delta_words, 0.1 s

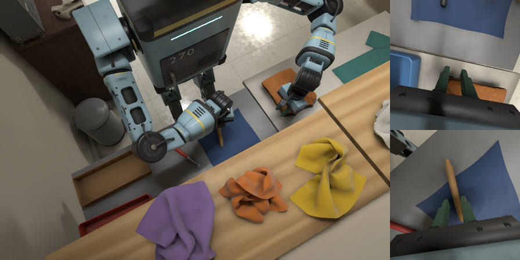R 49 994 419, 0 100 -1, 99 0 14, 26. L 315 946 461, -18 98 -9, -46 0 89, 25. Base. Camera 1045, -5 93 37, 100 6 0

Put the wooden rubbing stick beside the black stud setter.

R down 8 tipaway 0 open 7 L right 0 B500500500
